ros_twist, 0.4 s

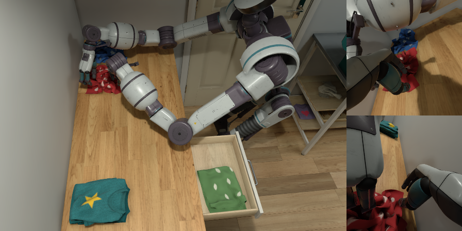R 913 -74 890, 0 -1 -100, 41 91 -1, 34, tips 21 31 153, 30 85 155, 5 85 154. L 770 -66 891, 1 0 -100, -40 92 0, 34, tips 22 -31 153, 30 -85 155, 6 -86 155. Base. Camera 595 1064 2019, -9 -61 -79, -100 7 5

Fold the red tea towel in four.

right_twist: {linear: {x: 0.022, y: 0.016, z: -0.063}, angular: {x: 0.00, y: 0.00, z: 0.12}}
right_gripper: {position: 0.028}
right_thumb: {thumb_x: 0.001, thumb_y: 0.002, thumb_z: -0.001}
right_index: {index_x: 0.000, index_y: -0.005, index_z: 0.000}
right_middle: {middle_x: 0.000, middle_y: -0.005, middle_z: -0.002}
left_twist: {linear: {x: 0.014, y: -0.018, z: -0.064}, angular: {x: 0.00, y: 0.01, z: 0.11}}
left_gripper: {position: 0.016}
left_thumb: {thumb_x: 0.002, thumb_y: -0.041, thumb_z: -0.010}
left_index: {index_x: 0.000, index_y: 0.026, index_z: -0.006}
left_middle: {middle_x: 0.000, middle_y: 0.015, middle_z: -0.004}
cmd_vel: {linear: {x: 0.000, y: 0.000}, angular: {z: 0.000}}
